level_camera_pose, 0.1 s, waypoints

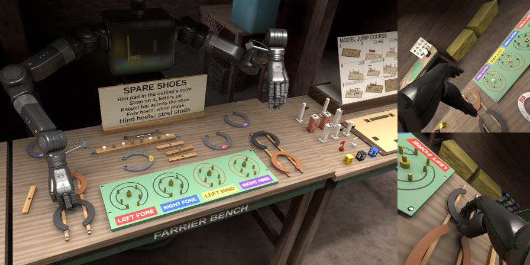R -377 901 785, 0 100 0, 43 0 -90, 16, tips 15 31 124, 23 62 125, 7 63 125, -10 40 63, -21 39 57. L 314 617 1106, 0 100 0, -8 0 100, 96, tips 15 12 123, 21 -106 124, 4 -106 125, -13 -107 122, -28 -104 102. Base. Camera 920, 4 59 81, 100 -7 0
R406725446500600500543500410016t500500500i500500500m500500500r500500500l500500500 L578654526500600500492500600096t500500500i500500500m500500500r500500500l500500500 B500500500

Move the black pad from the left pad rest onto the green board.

R406719446500600499543499410002t502519493i499489497m499491497r500500495l500500496
